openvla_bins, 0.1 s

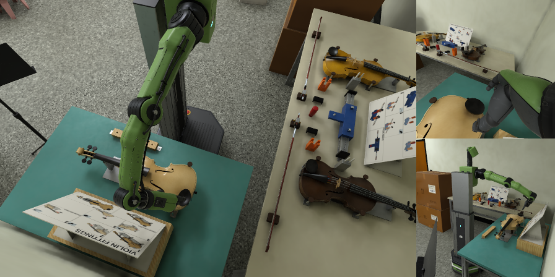R -140 223 1047, 8 10 99, 96 26 -10, 54, tips 15 0 124, 15 95 126, 6 43 74, -10 40 66. Base. Camera 1289, 3 -45 -89

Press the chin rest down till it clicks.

done
